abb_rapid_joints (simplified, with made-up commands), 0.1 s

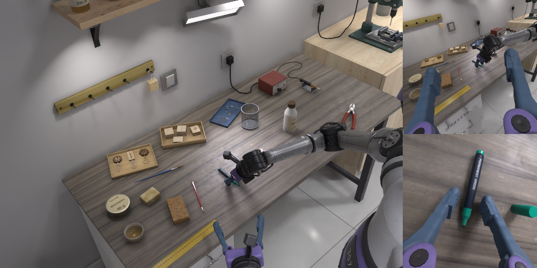R joints 38 47 -48 99 -154 86 76, 558 -372 19, 43 -33 -84, -61 -80 0, 33. L joints 30 23 -21 120 -98 56 -20, 464 32 301, 29 -95 -7, -95 -30 11, 100. Torso joints 143. Camera 355 641 1162, 22 -72 -66, -97 -23 -7
T_ROB_R: MoveAbsJ [38.1,46.6,-48.1,99.3,-154.4,86.0,75.8], v10, fine, tool0;
T_ROB_R: g_MoveTo 33.0;
T_ROB_L: MoveAbsJ [29.7,22.9,-21.0,120.4,-98.3,55.7,-20.1], v10, fine, tool0;
T_ROB_L: g_MoveTo 100.0;
Set_torso [143.0];

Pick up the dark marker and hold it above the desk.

T_ROB_R: MoveAbsJ [38.0,46.5,-48.2,98.9,-154.7,85.6,75.8], v20, fine, tool0;
T_ROB_R: g_MoveTo 10.0;
T_ROB_L: MoveAbsJ [29.8,22.9,-21.0,120.3,-98.3,55.7,-20.1], v10, fine, tool0;
